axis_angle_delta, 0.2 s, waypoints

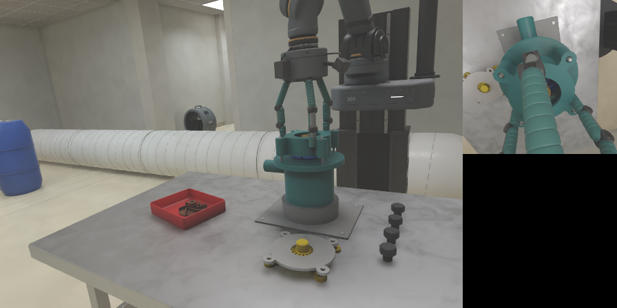R 521 -49 955, -1 0 -100, -86 -50 0, 104. Camera 1204 192 1104, -81 -54 -23, -54 84 -9

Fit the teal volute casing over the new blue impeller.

position: 0.0 0.0 -0.4; rotation: 0.16 0.03 0.99 0.1; gripper: 9.4
